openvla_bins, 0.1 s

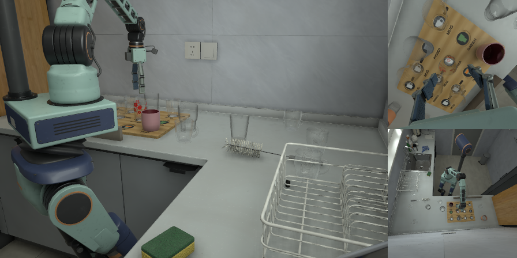R -257 -192 1465, 0 95 32, 43 29 -86, 91. Base. Camera 447, -1 -95 -31

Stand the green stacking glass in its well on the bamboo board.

145 129 119 128 118 125 168 128 128 128
